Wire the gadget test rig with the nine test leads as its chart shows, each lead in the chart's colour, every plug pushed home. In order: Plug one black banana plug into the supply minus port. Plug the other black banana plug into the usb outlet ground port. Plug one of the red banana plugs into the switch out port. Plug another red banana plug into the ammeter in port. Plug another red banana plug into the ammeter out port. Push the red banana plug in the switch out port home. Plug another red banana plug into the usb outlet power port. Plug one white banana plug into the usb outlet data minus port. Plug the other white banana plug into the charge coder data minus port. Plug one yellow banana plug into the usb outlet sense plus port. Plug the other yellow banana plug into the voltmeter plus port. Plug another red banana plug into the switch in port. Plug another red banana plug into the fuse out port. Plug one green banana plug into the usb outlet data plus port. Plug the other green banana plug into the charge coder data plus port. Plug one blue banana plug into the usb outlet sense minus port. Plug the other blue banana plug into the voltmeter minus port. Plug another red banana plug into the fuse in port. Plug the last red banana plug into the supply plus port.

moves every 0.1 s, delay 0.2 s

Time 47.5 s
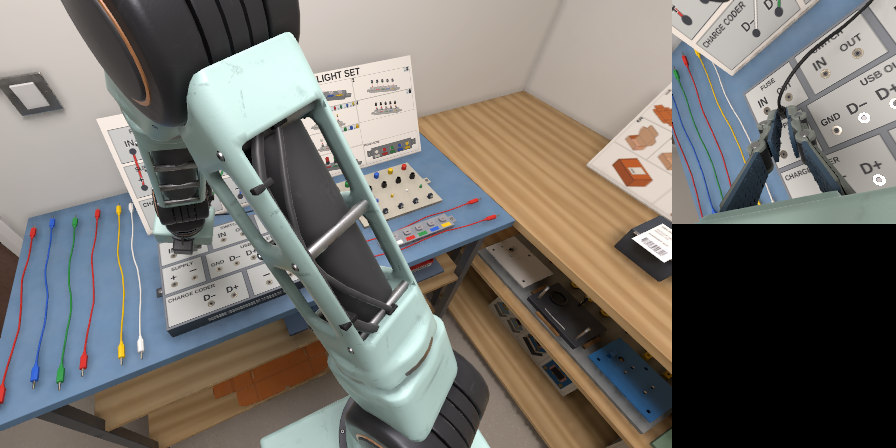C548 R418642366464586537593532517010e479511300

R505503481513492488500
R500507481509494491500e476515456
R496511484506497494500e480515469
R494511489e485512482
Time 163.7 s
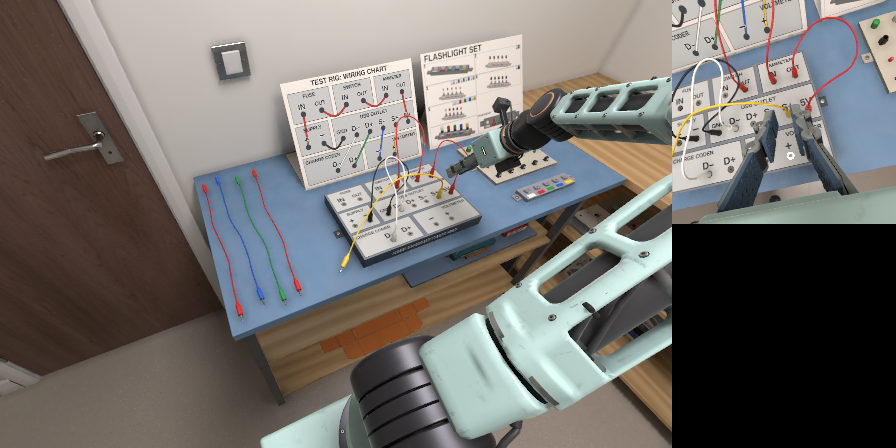C548 R576624415476583551592502540021e584530301

R471466489482507506500e471482515
R463480486477509505500e472488523
R459489484474510505500
R457493483472512505500
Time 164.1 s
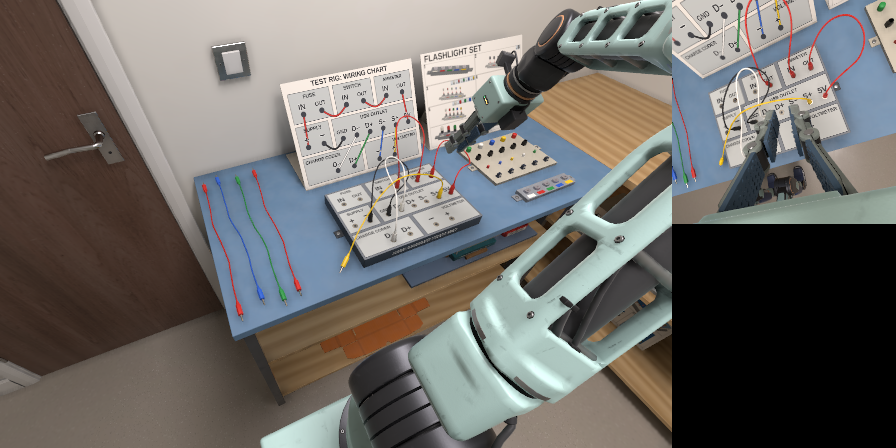C548 R567605411474590534594516530018e573519302

R458495483471512504500
R459497483471512502500
R459500483471512500500
R458502483471512499500
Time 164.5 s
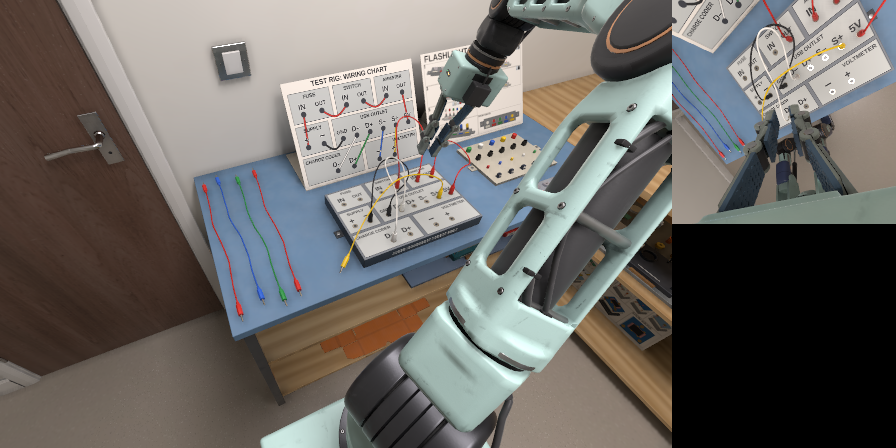C548 R548602403471596499596529504018e563519315

R458506483471512498500
R459511482472511497500e484527537
R458517482473510496500e484530535
R463527485477508496500e485530531
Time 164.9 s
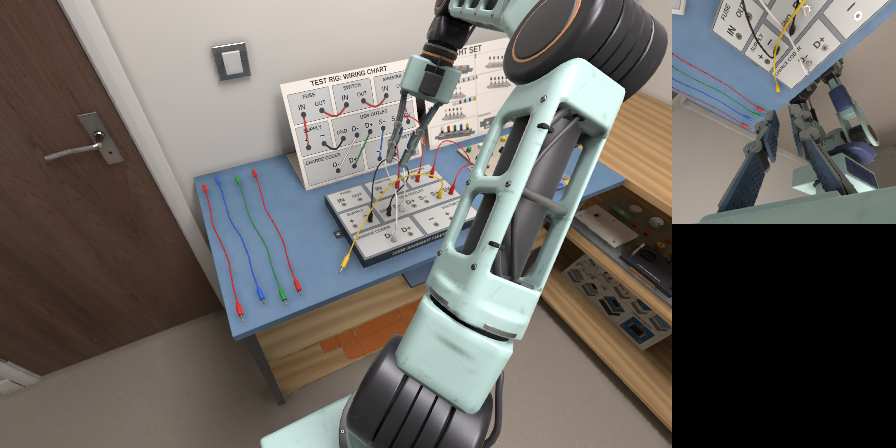C548 R530603395470588463594521474018e554527331

R471538488482506496500e488530527
R483548492488504497500e494529522
R492556496493502499500e499531519
R497557499496501500500e501531516
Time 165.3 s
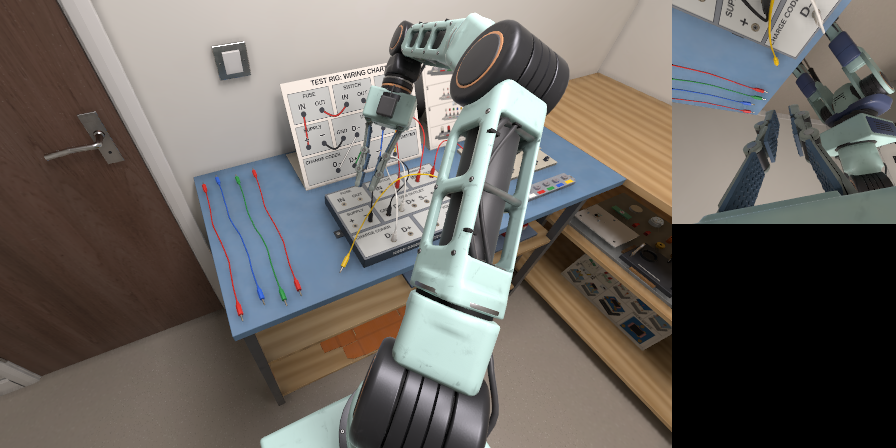C548 R516614389470576442592506461018e548539345

R499553500498501499500e501530514
R500538500499501499500
R500524500
R501511501
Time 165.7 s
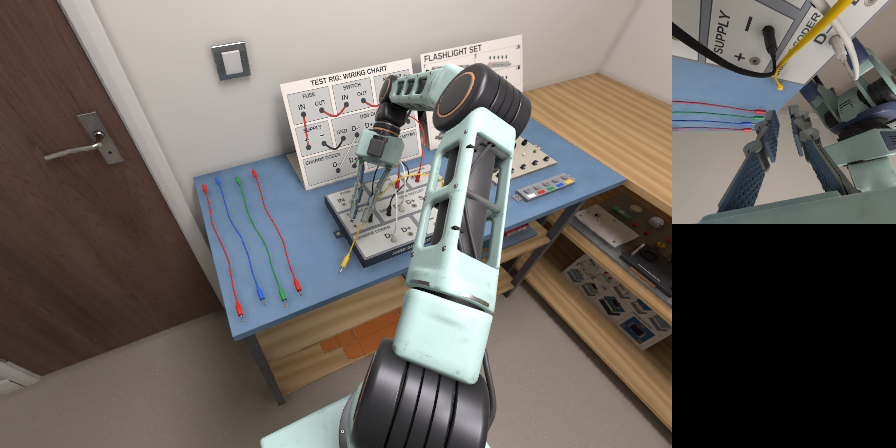C548 R514638388470571436591500458018e547554352

hold
R500500500
hold
R499500499
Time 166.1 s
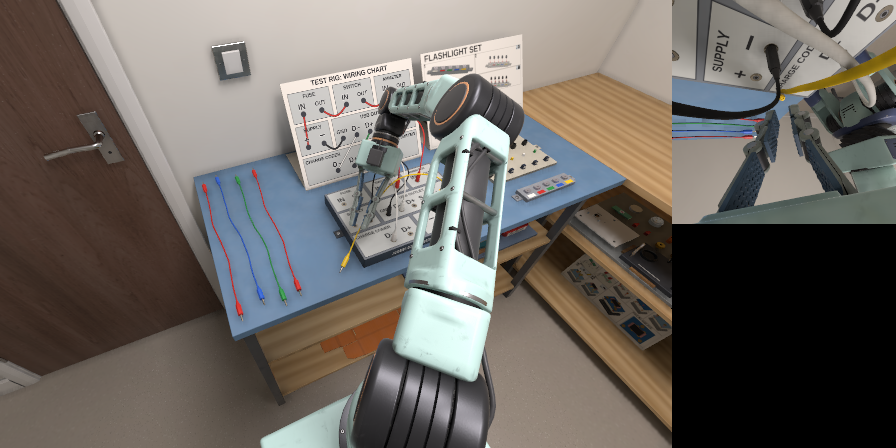C548 R514645388470570436591500458018e547558354

R498502495502500499500
R494504489505501497500
R489507480510503495500
R485510473513503493500
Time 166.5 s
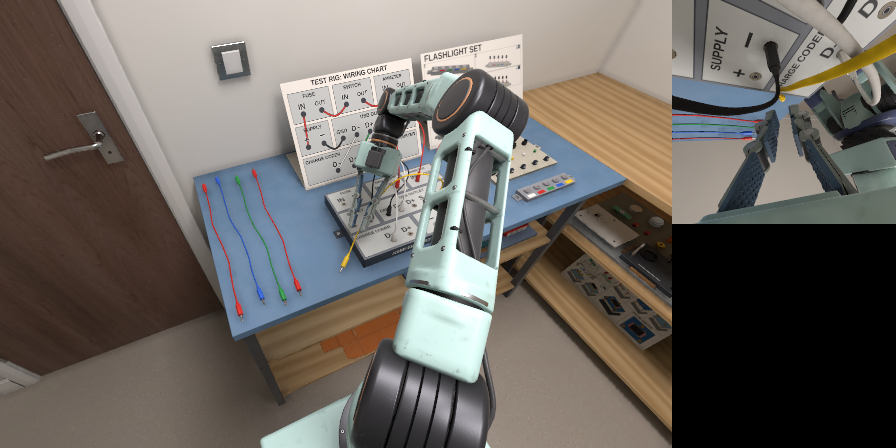C548 R513645386471572437591500458018e547556353

R485513472514503493500
R487515476513503494500
R492517485508503497500
R496519493504502499500
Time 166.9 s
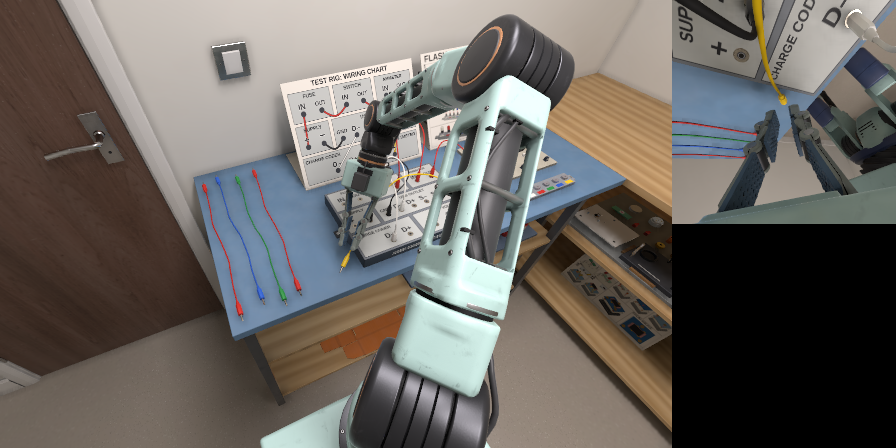C548 R507651375476585454588499453018e547538344

R499517498e503507505
R500513500e503508506
R501508501e502506504
R500504500e501503501
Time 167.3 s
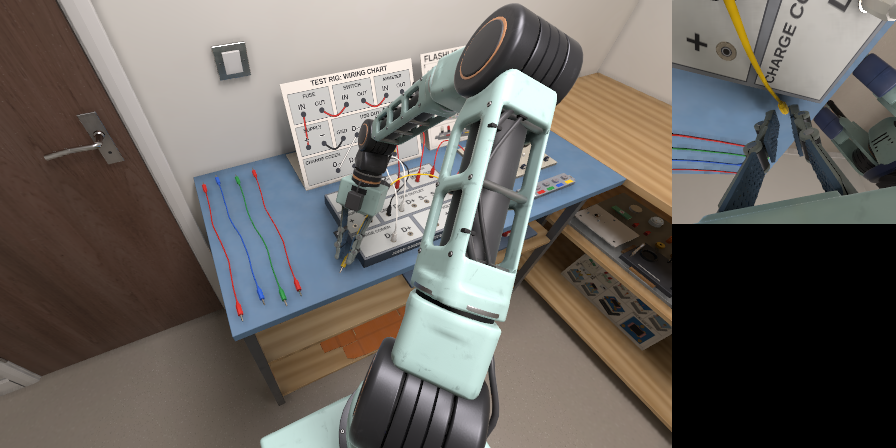C548 R505658372477588459587500451018e547535342

hold
R500500500
hold
R500500500500500500482
hold
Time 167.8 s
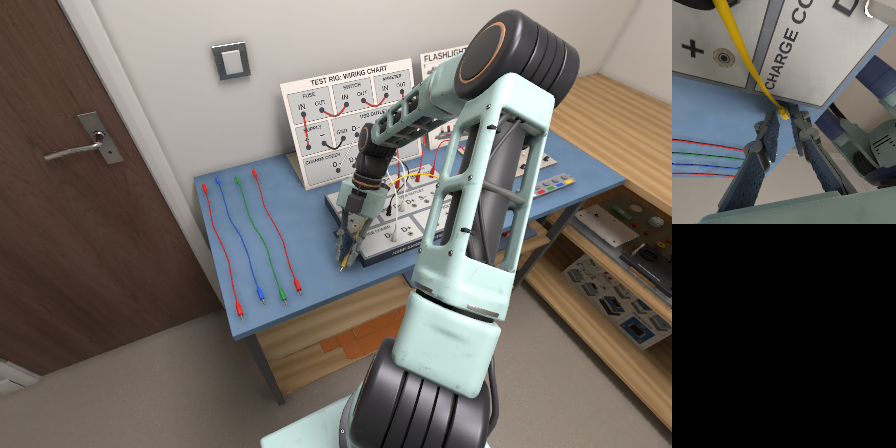C548 R506660372477588459587500451018e547536343

hold
hold
hold
hold
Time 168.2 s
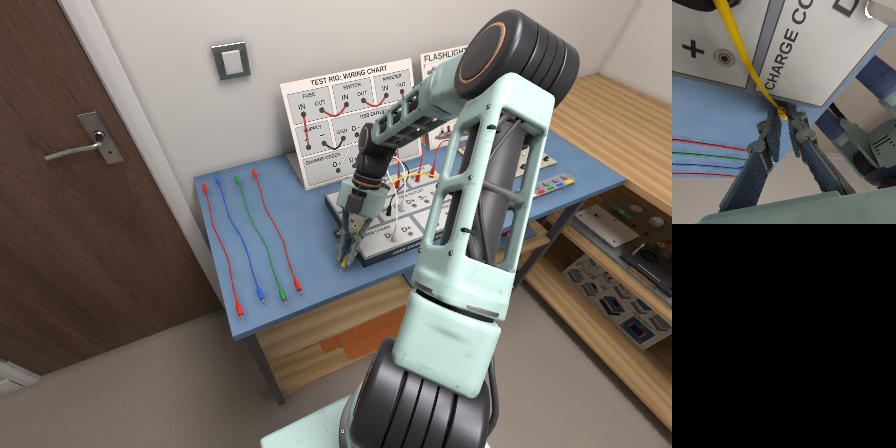C548 R506660372477588459587500451011e547536343

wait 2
R500495500
R500487501
R501474502501499500500
R503462505
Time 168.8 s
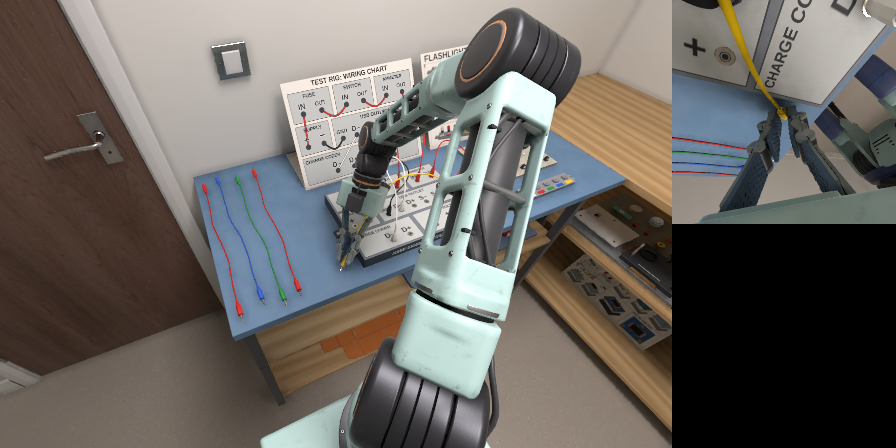C548 R506658372477588459587500451011e547536342

R506450508503498500500
R509443511504497501500e501474475
R515441512504497502500e504477474
R523443513505497502500e504480474
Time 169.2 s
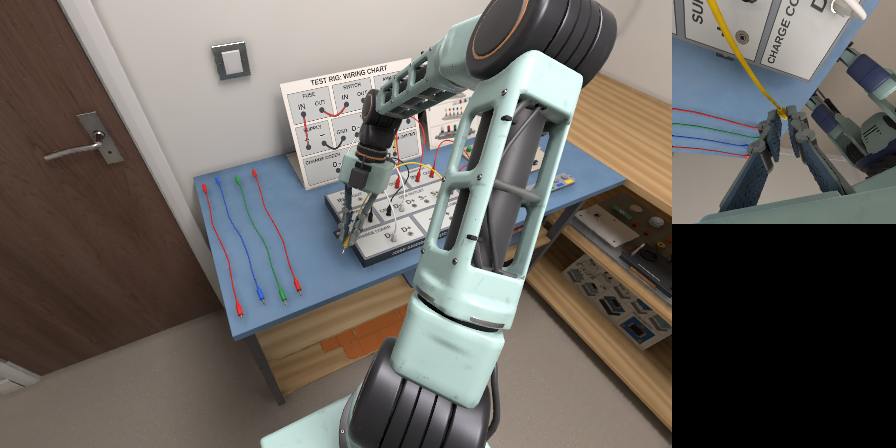C548 R507640375478590463589503454011e546527335

R534450512507495502500
R545456512510493502500
R553464512513491503500
R559471513515490503500
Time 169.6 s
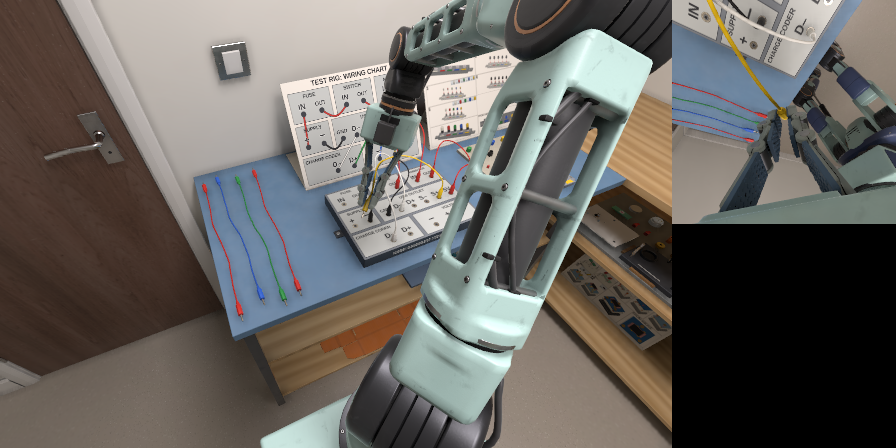C548 R517618380477592469591509459011e548517323

R561480514517489503500e518494474
R563488515519487502500e521497475
R565494515520487500500e522500477
R564498516521487500500
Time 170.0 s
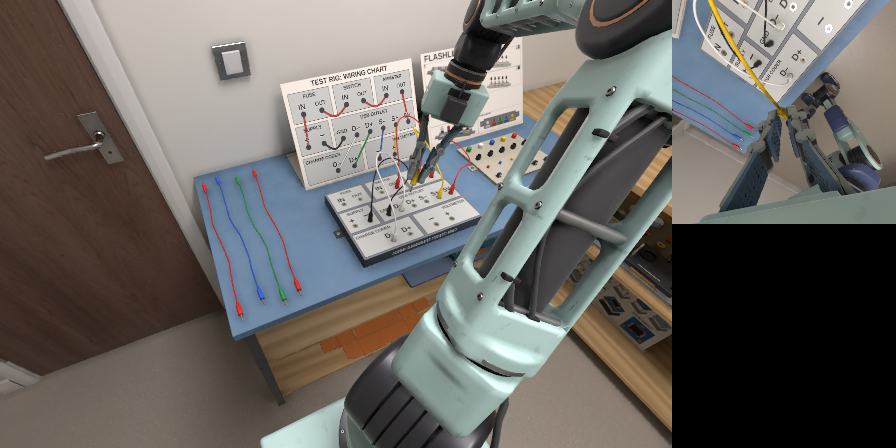C548 R545604387475596491595523479011e554512310

R566500517521487499500
R563501517521487498500
R553506516521487496500
R537512513522488495500e526512478
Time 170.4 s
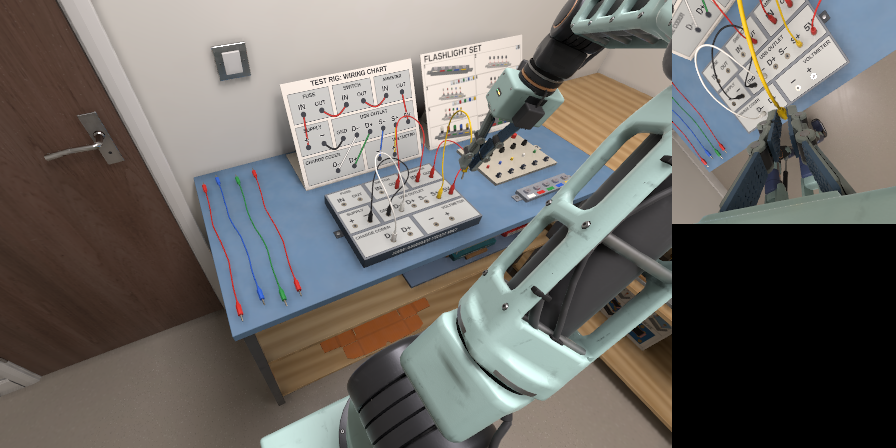C548 R574604394474595517597525506011e565514302

R511523509521488495500
R489533504520488495500
R477542501517491495500
R477548499513493496500
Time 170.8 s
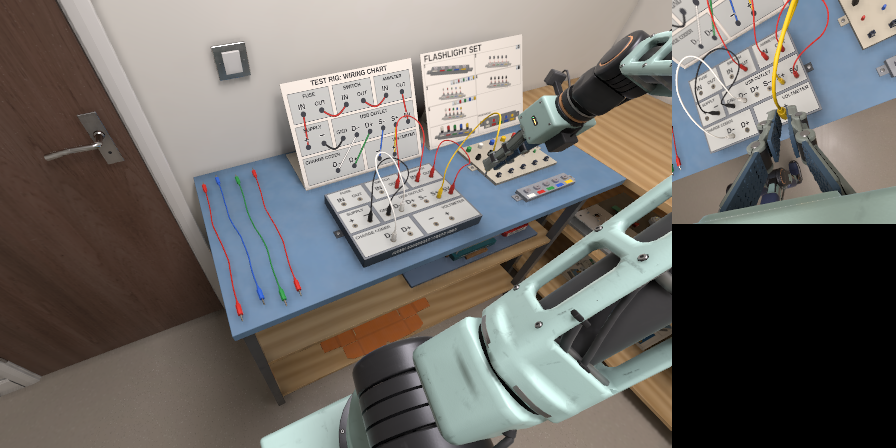C548 R586611399475587541594513531011e576519293

R485549499509495497500
R492548499505498498500
R496542499
R498533500500500500500
